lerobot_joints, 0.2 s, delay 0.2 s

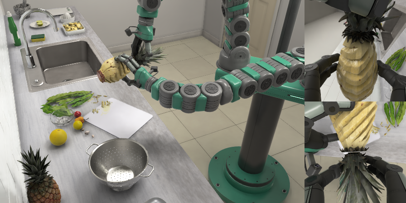R joints 57 5 -21 17 45 27 76, 579 -479 1073, 17 -7 -98, -48 -88 -2, 41, tips 0 -29 144, 12 25 147, -12 34 147. L joints -25 30 -5 2 -77 -22 88, 666 -521 1070, -15 -98 15, -18 -12 -98, 73, tips 0 50 145, 12 -38 147, -12 -43 146. Camera 1517 99 1645, -71 -40 -58, -48 87 -1
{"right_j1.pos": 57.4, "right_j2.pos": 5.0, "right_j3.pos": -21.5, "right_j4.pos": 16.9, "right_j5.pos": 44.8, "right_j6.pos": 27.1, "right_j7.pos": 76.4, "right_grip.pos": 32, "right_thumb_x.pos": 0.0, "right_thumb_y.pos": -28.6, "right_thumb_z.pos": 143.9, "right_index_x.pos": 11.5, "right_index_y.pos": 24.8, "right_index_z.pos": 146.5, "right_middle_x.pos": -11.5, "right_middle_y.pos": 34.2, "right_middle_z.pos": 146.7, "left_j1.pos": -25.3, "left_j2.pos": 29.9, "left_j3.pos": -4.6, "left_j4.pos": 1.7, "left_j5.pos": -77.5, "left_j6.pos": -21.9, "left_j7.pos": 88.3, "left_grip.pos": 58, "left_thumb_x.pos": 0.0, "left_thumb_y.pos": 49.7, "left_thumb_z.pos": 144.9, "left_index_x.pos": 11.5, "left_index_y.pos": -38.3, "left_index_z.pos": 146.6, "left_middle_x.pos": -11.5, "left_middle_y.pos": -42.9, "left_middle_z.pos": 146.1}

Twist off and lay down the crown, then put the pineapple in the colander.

{"right_j1.pos": 58.9, "right_j2.pos": 3.8, "right_j3.pos": -28.5, "right_j4.pos": 14.8, "right_j5.pos": 40.3, "right_j6.pos": 28.0, "right_j7.pos": 82.2, "right_grip.pos": 21, "right_thumb_x.pos": 0.0, "right_thumb_y.pos": 0.0, "right_thumb_z.pos": 132.8, "right_index_x.pos": 11.5, "right_index_y.pos": -6.0, "right_index_z.pos": 134.5, "right_middle_x.pos": -11.5, "right_middle_y.pos": 9.5, "right_middle_z.pos": 140.2, "left_j1.pos": -25.3, "left_j2.pos": 30.1, "left_j3.pos": -4.6, "left_j4.pos": 1.3, "left_j5.pos": -77.6, "left_j6.pos": -21.9, "left_j7.pos": 87.9, "left_grip.pos": 46, "left_thumb_x.pos": 0.0, "left_thumb_y.pos": 12.9, "left_thumb_z.pos": 138.7, "left_index_x.pos": 11.5, "left_index_y.pos": -14.7, "left_index_z.pos": 141.4, "left_middle_x.pos": -11.5, "left_middle_y.pos": -20.8, "left_middle_z.pos": 142.7}
